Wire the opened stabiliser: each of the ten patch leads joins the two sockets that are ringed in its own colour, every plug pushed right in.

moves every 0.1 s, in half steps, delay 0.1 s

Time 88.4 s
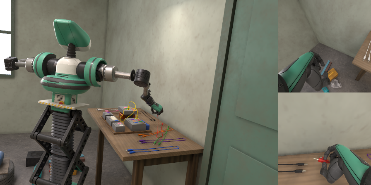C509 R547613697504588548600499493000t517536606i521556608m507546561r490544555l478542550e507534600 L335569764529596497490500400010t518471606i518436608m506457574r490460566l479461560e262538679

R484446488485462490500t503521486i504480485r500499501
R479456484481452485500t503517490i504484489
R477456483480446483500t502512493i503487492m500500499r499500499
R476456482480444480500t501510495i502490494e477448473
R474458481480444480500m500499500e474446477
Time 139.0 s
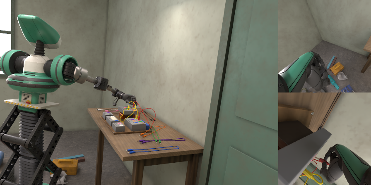C509 R499602705545517412586519548000t518536606i519556608m506546562r490543556l478542551e435559660 L286569750529596498491500400010t518471606i518436608m506457574r490460566l479461560e214539664

hold
hold
hold
R499500502
R499496502
R499496502
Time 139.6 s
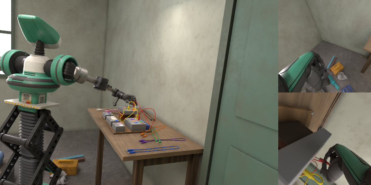C509 R499602705545517412586519548000t518536606i519556608m506546562r490543556l478542551e435559660 L286569750529596498491500400010t518471606i518436608m506457574r490460566l479461560e214539664

R496498502t503521486i505480483
Rt502517489i504483487r500501499l500500499
R497498501t501513493i503487491m500500499r500501498
Rt500510495i502490493r500501499
hold
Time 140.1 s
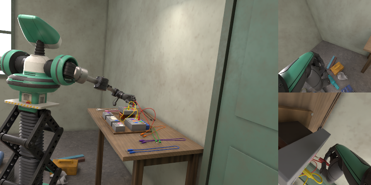C509 R499601705545517412586519548000t519536606i519556608m506546562r490544555l478542550e435558660 L286569750529596498491500400010t518471606i518436608m506457574r490460566l479461560e214539664

Rm500500501r500500501l501500501
hold
hold
hold
hold
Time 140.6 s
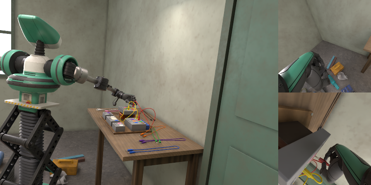C509 R499601705545517412586519548000t519535606i519556608m506546562r490544556l478542551e435558660 L286569750529596498491500400010t518471606i518436608m506457574r490460566l479461560e214539664

hold
R500498496
R503498492
hold
R501502498
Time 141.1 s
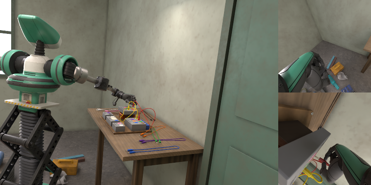C509 R499601705545517412586519548000t519535606i519556608m506546562r490544556l478542551e436558659 L286569750529596498491500400010t518471606i518436608m506457574r490460566l479461560e214539664

R500504500
hold
R498502499
hold
hold
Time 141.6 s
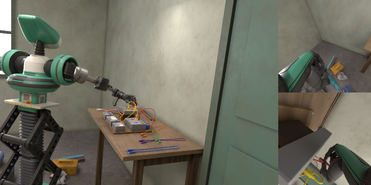C509 R499602705545517412586519548000t518535606i519556608m506546562r490544556l478542551e436559659 L286569750529596498491500400010t518471606i518436608m506457574r490460566l479461560e214539664

hold
hold
hold
hold
R497506501
R494512501
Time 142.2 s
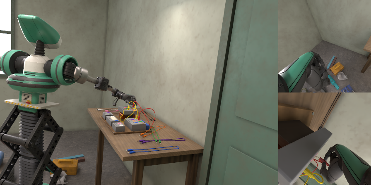C509 R499602704545517412586519548001t519535606i519556608m506546562r490544556l478542551e436559659 L286569750529596498491500400010t518471606i518436608m506457574r490460566l479461560e214539664

R496514500
R497518498t502513492i503488491r500499500
R498520499t502516491i503485490
R500520500t503518489i504483488
R500516500t503520487i504481486
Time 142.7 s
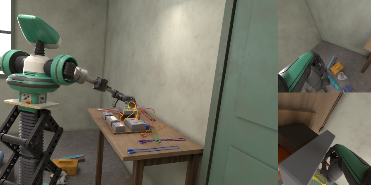C509 R498605704545517412586518547001t518535606i519556608m506546562r490543556l478542551e434560660 L286569750529596498491500400010t518471606i518436608m506457574r490460566l479461560e214539664

Rt504523484i505480484
R500508500i505479483
R500504500t503519488i504483488
R500502500t501507497i501493497
Rt500499500i500501500
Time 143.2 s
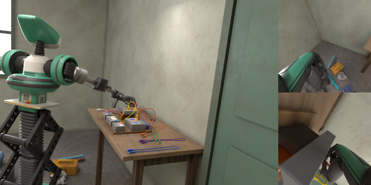C509 R498605704545517412586518548001t517535606i519556608m506546562r490543556l478542551e434560660 L286569750529596498491500400010t518471606i518436608m506457574r490460566l479461560e214539664

Rt500498500
Rt500498500i500502500
Rt500498500i499503500
Rt500496500i499504500
hold
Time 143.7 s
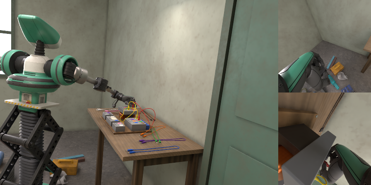C509 R498605705545517412586519548005t517532607i518559608m506546562r490543556l478542551e434560660 L286569750529596498491500400010t518471606i518436608m506457574r490460566l479461560e214539664

hold
Rt501501500i500502500m500499505r500498504l500498503
R500500500503500499500m500499506r500499504l500499503
R500498500510502495500m500500506r500498507l501498506
R501496498520506491500m500500506r500500504l500499503
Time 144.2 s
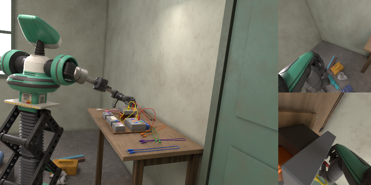C509 R498605705545518412586518548008t518531607i518562608m506545567r490542559l478541553e434560660 L286569750529596498491500400010t518471606i518436608m506457574r490460566l479461560e214539664

R501494498525508490500m500499505r500500503l501498503
R501492498525508490500m500499504r500500502l501499503
R499494497525508490500r500500502
R499496497524506489500r500500502
R499496497516504494500m500500501
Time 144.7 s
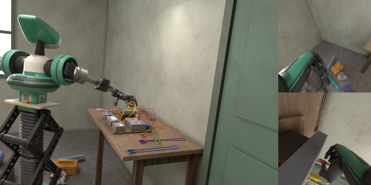C509 R498605704541534415590500544008t518531607i518563608m506544573r490541565l479539559e438560657 L286569750529596498491500400010t518471606i518436608m506457574r490460566l479461560e214539664

R500498500r500499501l500500501
hold
Rt500503500i500497500
Rt500505500i500495500
hold
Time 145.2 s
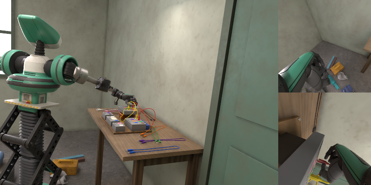C509 R498605704541537417590496543005t518532607i518561608m506544574r490540566l479539560e439559655 L286569750529596498491500400010t518471606i518436608m506457574r490460566l479461560e214539664

Rt500499500i501495500
Rt500498499i501495500
Ri501495500
Ri500497500
Rt501509496i501493495m500500499r500500499l500501499
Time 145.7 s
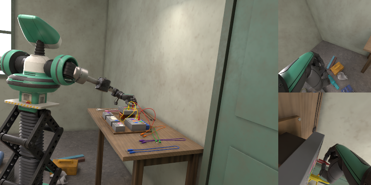C509 R498605704541537417590496543003t518532606i519554608m506544574r490540566l479539560e439559655 L286569750529596498491500400010t518471606i518436608m506457574r490460566l479461560e214539664

Rt502516492i503488491m500500497r500500497l501500497
Rt501513494i502490493
Rt502513493i503488491m500500497r500500497l501500497
Rt502515491i503485489m500500497r500500497l501500497
Rt501517490i502484488m500500497
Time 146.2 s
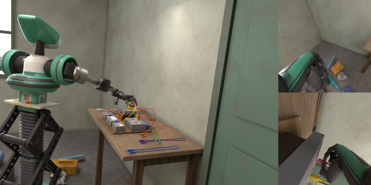C509 R498605704541537417590497543001t518534607i519555609m507544571r490540562l479539556e439559655 L286569750529596498491500400010t518471606i518436608m506457574r490460566l479461560e214539664

Rt503519488i504482486m500500497r500500497l500500498
Rt503521486i504480484m500500497l500500498
Rt503524483i505478481m500500497r500501497
R501506498m500500497l500501498
R499512497m500500497
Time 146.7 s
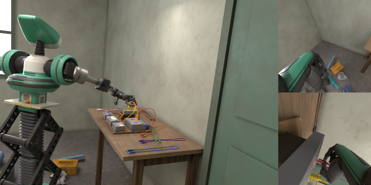C509 R498605704541537417590497543001t517534607i519555609m507544566r491540558l479539553e439559655 L286569750529596498491500400010t518471606i518436608m506457574r490460566l479461560e214539664

R499520497m500501498r499501499
R500522500
R500528500t504522485m500501499r499501499l500501499
R500530500
R500532500
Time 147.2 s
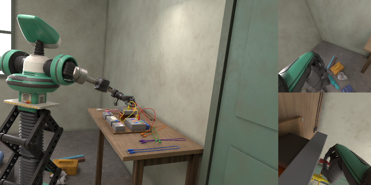C509 R498607704541537417590496543000t515536605i519556609m507545563r490542557l479541551e438561656 L285569750530596498491500400010t518471606i518436608m506457574r490460566l479461560e214539664

R498530499r500502499l500501500
R498530499
R500526500
R502516501
R502508501
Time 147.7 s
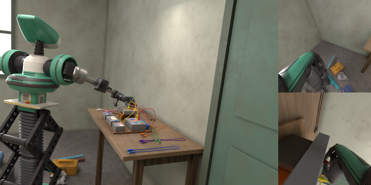C509 R497608704541537417590495542000t513537605i518556609m507545563r490543556l478542551e437561657 L285569750530595498491500400010t518471606i518436608m506457574r490460566l479461560e214539664

R502506501497500501500
hold
hold
R502502501500500500500
hold
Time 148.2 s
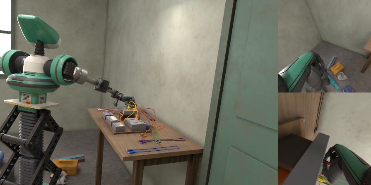C509 R498608704541537416591495542000t514536605i519556609m507545563r490543556l478542551e437561656 L286569750529596498491500400010t518471606i518436608m506457574r490460566l479461560e214539664

hold
hold
R502500501
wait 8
Rt503513493i503486491
Rt500501499i500498499
Rt500499500i500501500
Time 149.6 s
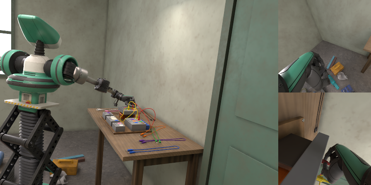C509 R498608704541537416591496542000t514536605i519556609m507545563r490543556l478542551e438561656 L286569750529596498491500400010t518471606i518436608m506457574r490460566l479461560e214539664

Rt500498500i500502500
R501500498t500498500i500502500
Rt500497500i500502500
Rt501492500i499508499m500499504r500499502l500499501
Rt503492501i499507499m500498507r500498506l500500503
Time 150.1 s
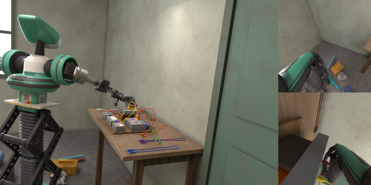C509 R498608704541537416591495542004t514533605i518559609m507545563r490543556l478542551e438561656 L286569750529596498491500400010t518471606i518436608m506457574r490460566l479461560e214539664

Rt503496501m500498507r500499504l500499504
Rt502501501i500501500m500500506r500498506l501498506
R498496503t501503500m500501505r500499505
R494492513499500502500r500498503
R489474524r500500502l500500502
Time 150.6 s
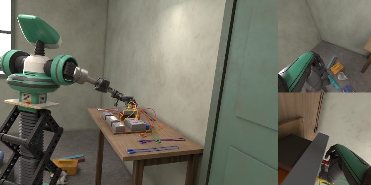C509 R498607704541537416591496542011t517528606i518565608m507543572r490540564l478539558e438561656 L286569750529596498491500400010t518471606i518436608m506457574r490460566l479461560e214539664

R486448529502498504500
R489434529509496508500
R497436517518492513500r500500501
R501446506527488524500l501500500
R502454501538484533500
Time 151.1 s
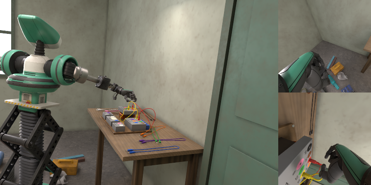C509 R495596711541544420589498545010t517529606i518565608m507544574r490540566l478539559e440555656 L286569750529596497491500400010t518471606i518436608m506457574r490460566l479461560e214539664

R498456499545482538500
R487458494546482539500
R475458487548480540500e549480403
R461458480550480541500e544478393
R447460469550480541500
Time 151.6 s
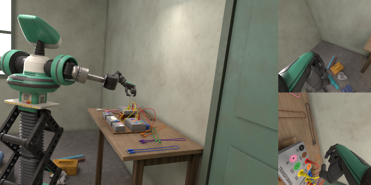C509 R492585711532581450579506560010t517529606i518565608m507544574r490540566l479539559e455550635 L286569750529596497491500400010t518471606i518436608m506457574r490460566l479461560e214539664

R431462459549480543500
R417462452548480544500
R404462446547480546500
R396464444543480544500
R398468445537484542500
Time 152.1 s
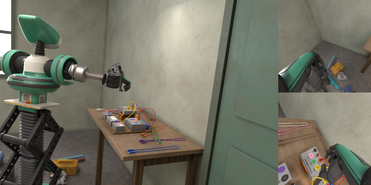C509 R473576702503600494564503577010t517529606i518565608m507544574r490540566l479539559e462541602 L286569750529596497491500400010t518471606i518436608m506457574r490460566l479461560e214539664

R414476453530488538500
R442484468521492527500
R469494482513496517500
hold
R498500499
